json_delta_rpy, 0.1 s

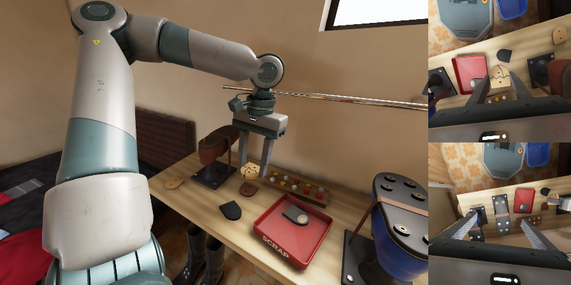R 522 33 1170, 0 0 -100, 0 100 0, 128. L 442 351 922, -1 1 -100, -17 98 1, 57. Base. Head 54 26. Camera 108 76 1210, 53 73 -44, 81 -59 0

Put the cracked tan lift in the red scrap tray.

{"left": {"position": {"x": 2.1, "y": -20.5, "z": -12.9}, "rotation": {"roll": 0.0, "pitch": 0.1, "yaw": -0.9}, "grip": 0.36}}
